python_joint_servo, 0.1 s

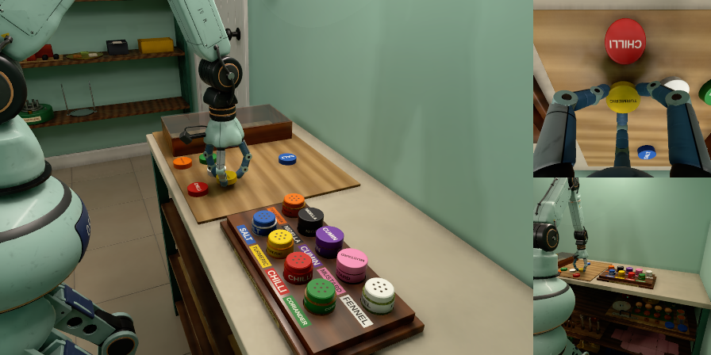R joints -7 30 121 -3 21 -50, 393 53 39, 1 0 -100, 50 87 0, 43, tips 0 -28 146, 26 15 146, -26 15 146. Torso joints 281. Base. Camera 136 -768 494, 36 81 -47, 91 -40 0
arm.servo_j([-0.128, 0.527, 2.116, -0.052, 0.362, -0.872])
arm.gripper.move(0.043)
arm.move_thumb(0.000, -0.028, 0.146)
arm.move_index(0.026, 0.015, 0.146)
arm.move_middle(-0.026, 0.015, 0.146)
torso.move(0.281)
base.move(0.000, 0.000, 0.000)

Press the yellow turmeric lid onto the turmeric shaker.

arm.servo_j([-0.074, 0.437, 2.125, -0.025, 0.442, -0.953])
arm.gripper.move(0.028)
arm.move_thumb(0.000, -0.005, 0.136)
arm.move_index(-0.003, -0.002, 0.130)
arm.move_middle(0.003, -0.001, 0.130)
